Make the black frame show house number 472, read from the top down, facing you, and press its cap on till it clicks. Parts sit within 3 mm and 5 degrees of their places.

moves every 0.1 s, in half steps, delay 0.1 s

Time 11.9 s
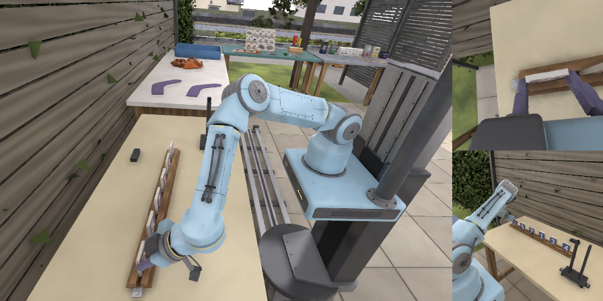C533 R465639321429570495493499600055e518552387

hold
R502494499
R502474499500500500490
R500454500
R500448500
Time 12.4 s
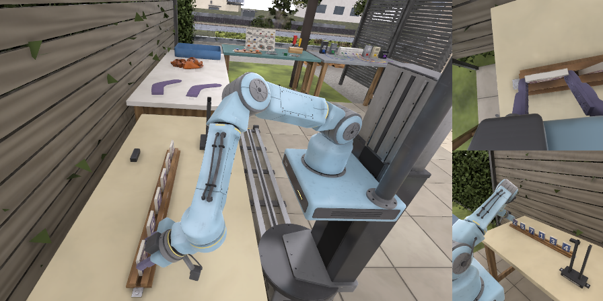C533 R465635321429570495493499600055e519549388

R500456500
R500474500
hold
R500500500
hold
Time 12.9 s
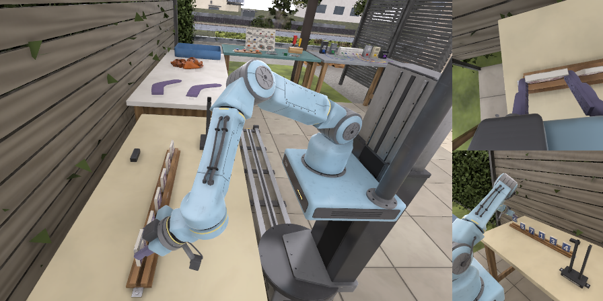C533 R465627321429570495493499600055e521545389

R504498501499500498500
R520492510500500494500
R541486526501500485500
R556492552503500465500
R566506579504502446500e482474589
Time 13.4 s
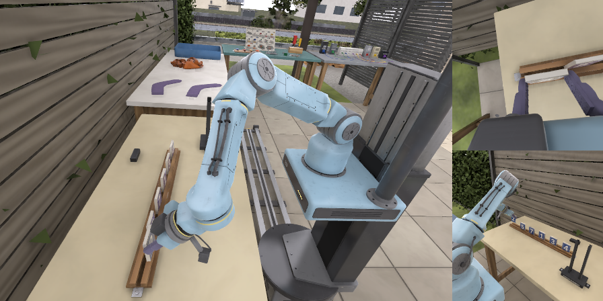C533 R473625327439579496493499600055e521539396

R564516592504502431500e473494605
R562520593503500423500e470516602
R560524593503500416500e466536597
R557526592504500414500e466554586
R557526592502500415500e467566577
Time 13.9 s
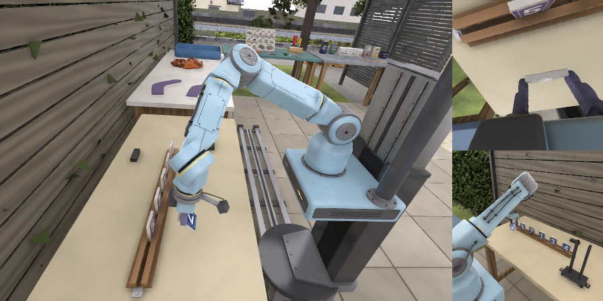C533 R489630353505600502494498600055e513544422

R556528593502502415500e472572565
R552532596502502421500e475576557
R547538594501500430500
R538546586501500449500
R532552574502500470500
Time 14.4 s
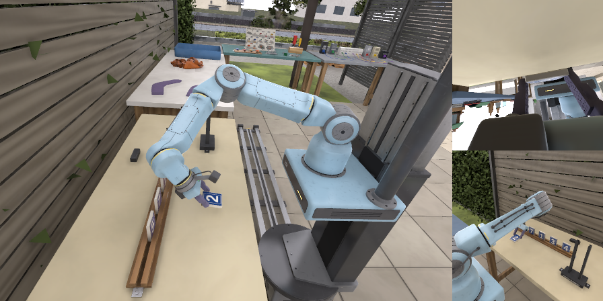C533 R503641380567574504495499600055e507562438

R520548552502500487500
R511538530
R505530513
R502526506
R501516502
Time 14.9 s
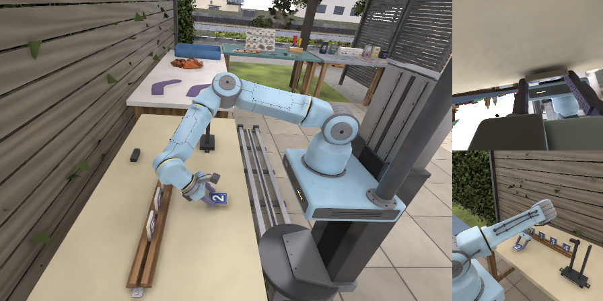C533 R505650386569572505495499600055e507568442

hold
hold
R500500500
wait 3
R500500500500500500517
hold
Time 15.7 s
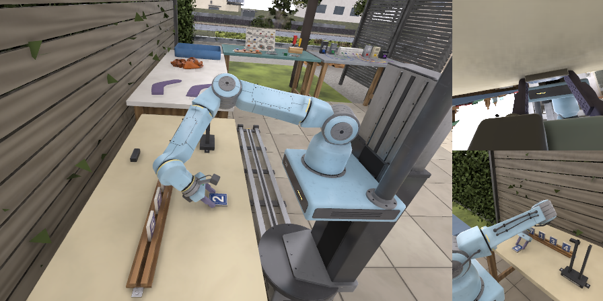C533 R505650386569572505495499600062e507568442

hold
hold
R499496498
R499482496500502500500
R500472494499512504500
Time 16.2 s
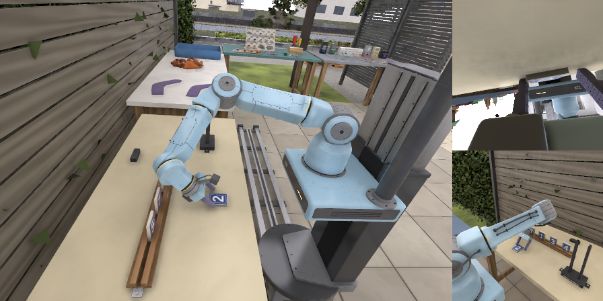C533 R505647385569572503496499600072e507567442

R498474494501532516500
R495482498503552527500e521462567
R491484499507564532500e527456573
R490486501511566530500e530448557
R491488503514566529500e530440536
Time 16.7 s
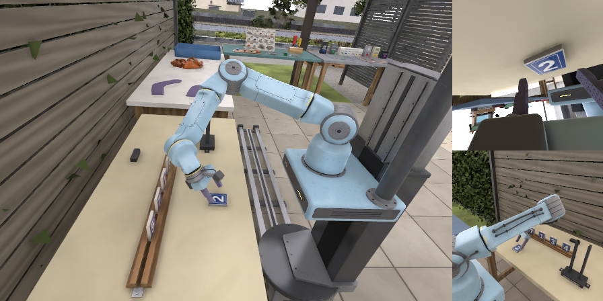C533 R503643384543588479547499588072e513555457

R489488506516564528500e529426511
R490490508519564525500e532398464
R491492510522566522500e538376415
R489490512526568521500e543382386
R489488517529568517500e543406386
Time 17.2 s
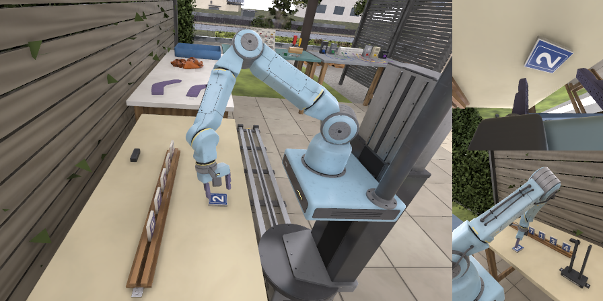C533 R501641387511598481587499549072e523528443

R490490520529566511500
R493494522528560507500
R494504519519542506500
R496514514510522503500
R497514510504510501500
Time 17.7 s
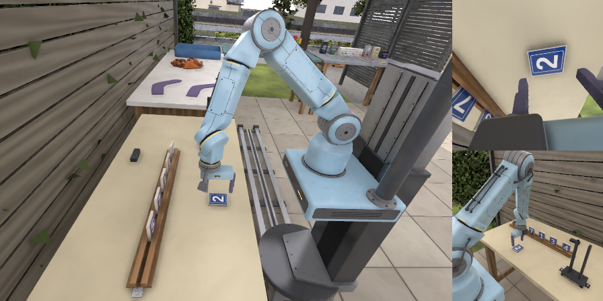C533 R499641393500600500600500505072e528519423

hold
hold
hold
R504516501
R507530502
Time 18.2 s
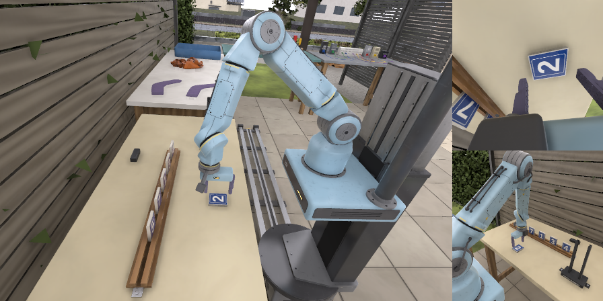C533 R500643393499600500600501504072e528520422

R504534501
R503530501
R500526500
R500520500
R500510500
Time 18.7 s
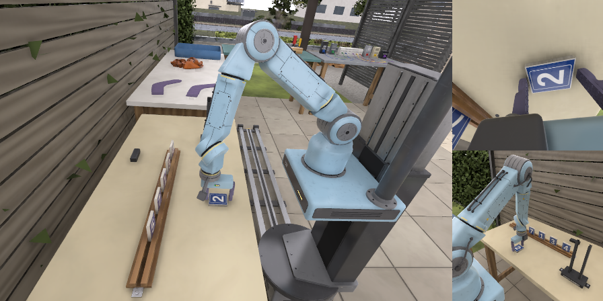C533 R500651393500600500600500504072e524525418

hold
hold
R500498500500500500484
hold
R500500500
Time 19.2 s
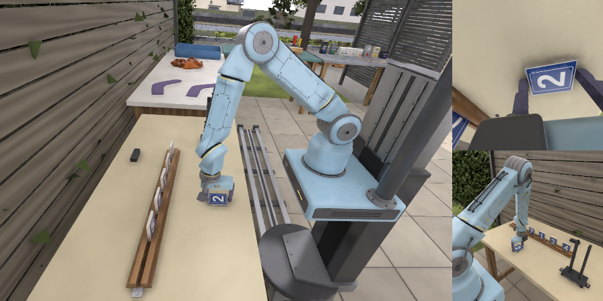C533 R500650393500600500600500504066e524525418

hold
hold
hold
R500498500
R500478500
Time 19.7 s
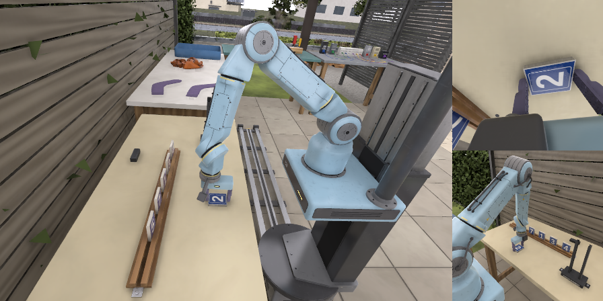C533 R500650393500600500600500504065e524525418

R500458500
R502454499e521470523
R502460499e516476522
R500476500
R500492500
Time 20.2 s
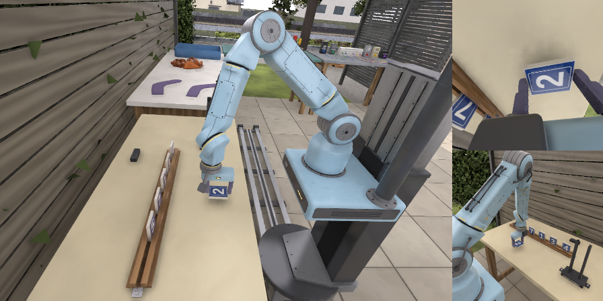C533 R500641393499600500600501504065e529518423

hold
hold
R499478509499502503500
R495456521498502507500
R491436541491502516500
